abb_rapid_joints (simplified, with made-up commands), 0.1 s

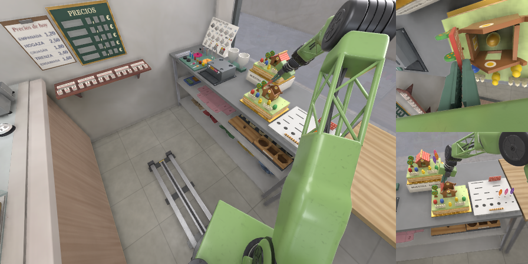R joints -6 52 74 31 44 12, 1069 201 166, 19 38 -91, -40 -81 -42, 4. Torso joints 664. Camera 7 230 760, 54 29 -79, 47 -88 0
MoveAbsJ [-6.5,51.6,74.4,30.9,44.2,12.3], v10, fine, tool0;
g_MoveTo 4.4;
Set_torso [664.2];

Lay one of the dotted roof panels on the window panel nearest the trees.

MoveAbsJ [-6.5,52.0,74.7,31.3,43.6,11.7], v80, fine, tool0;
g_MoveTo 1.5;
